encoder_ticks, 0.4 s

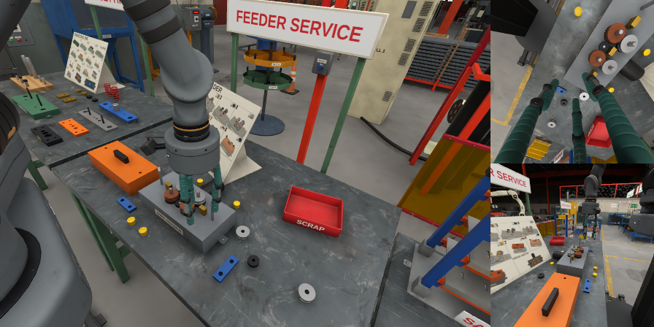R joints -69 91 27 128 -7 28 -21, 392 33 970, 1 -1 -100, 14 99 -1, 58. Torso joints 846. Base. Camera 178 -286 1385, 60 53 -60, 70 -71 7
1268,3081,2360,3504,1965,2362,1807,58,846,0,0,2048

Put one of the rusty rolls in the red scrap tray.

1167,2991,2375,3503,1973,2353,2096,58,846,0,0,2048
